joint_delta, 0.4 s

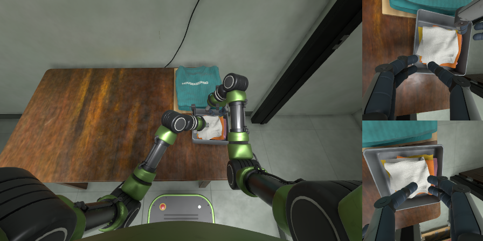R joints -1 16 97 31 -107 103, 562 -188 139, 3 -18 -98, -5 -98 18, 19, tips 0 -18 145, 12 17 147, -12 18 146. L joints -32 0 112 32 -70 112, 481 -78 146, 38 -15 -91, -5 -99 14, 18, tips 0 18 146, 12 -17 147, -12 -17 147. Torso joints 629. Base. Head 0 60. Camera 100 -1 868, 50 0 -87, 0 -100 0

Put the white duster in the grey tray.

R491481531507510513501t500499500i500500500m500500500 L536476538508464494499i500500500m500500500 B500500500 E501500
